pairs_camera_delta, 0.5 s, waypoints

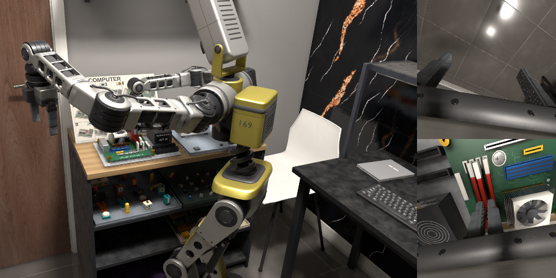R -319 -34 1734, -7 91 41, -89 13 -44, 6. L -478 -43 1137, -7 91 41, 69 35 -64, 110. Base. Camera 798, 7 -91 -41

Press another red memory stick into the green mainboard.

R: position x=-1 y=+12 z=+6 rotation rx=+0.4 ry=-0.2 rz=+0.6 grip=+1 | base forward=+0 left=+0 turn_left=+0.0
